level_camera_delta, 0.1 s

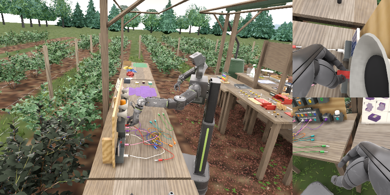R 426 717 2215, 17 66 -73, -98 18 -7, 11, tips 12 22 105, 13 56 105, 5 37 62, -8 33 56, -17 33 50. L -104 696 1258, -71 69 14, -39 -56 73, 0, tips 5 -33 103, 14 -50 106, 5 -38 52, -8 -36 47, -18 -35 43. Base. Camera 1739, 2 35 94, 100 -5 0

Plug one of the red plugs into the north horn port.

R498500500500500500501t500499500i500500500m500500500r500500500l499500500 L504499501500500500500t501497499i500503498m500500500r500500500l500500500 B500500500
